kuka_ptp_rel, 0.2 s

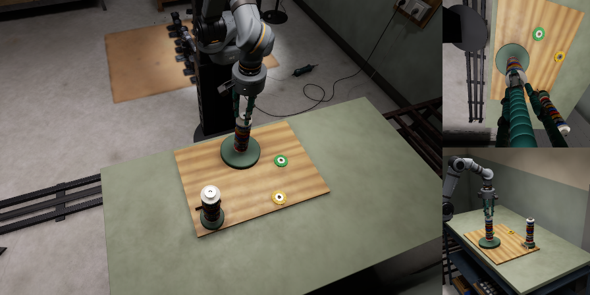R joints 50 -52 17 106 -18 66 -159, 493 -103 255, 0 1 -100, 60 80 1, 41. Torso joints 806. Base. Camera 1012 -372 914, -53 19 -83, 33 94 0

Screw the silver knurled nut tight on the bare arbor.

PTP_REL {A1 0.19, A2 -0.31, A3 -0.15, A4 0.17, A5 -0.16, A6 -0.05, A7 -4.43}
GRIP(27.2)
